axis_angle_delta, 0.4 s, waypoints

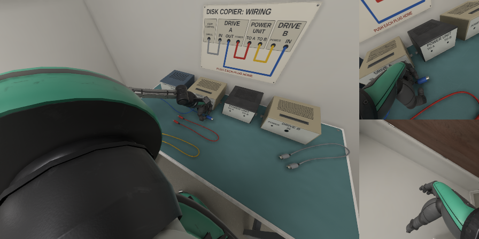R 317 -470 480, 87 47 17, 49 -87 -8, 96, tips 15 -12 123, 21 106 124, 4 106 125, -13 107 122, -28 104 102. L 452 325 21, 5 -29 -96, -98 -19 1, 15, tips 17 -26 107, 17 -68 108, 6 -43 74, -10 -40 66, -21 -39 59. Base. Head 50 45. Camera 99 62 505, 37 54 -75, 77 -64 -9

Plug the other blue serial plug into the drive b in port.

right position: 0.0 0.0 0.0
left position: 1.5 0.2 -2.9; rotation: -0.01 -0.19 -0.98 2.7; gripper: 1.5; thumb: 0.0 0.0 0.0; index: 0.0 0.0 0.0; middle: 0.0 0.0 0.0; ring: 0.1 0.0 0.0; little: 0.0 0.0 0.0
base: 0.0 0.0 0.0
